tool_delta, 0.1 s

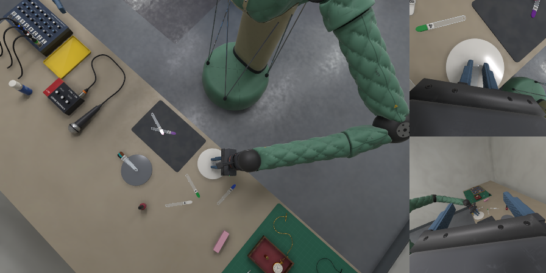R -317 533 476, 50 7 -86, -86 3 -50, 110. L 49 1045 85, -60 80 2, 3 0 100, 22. Camera 1071, 1 98 19, 100 -1 0

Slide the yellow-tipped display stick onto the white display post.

R500500500500500500500 L501500499500500500501
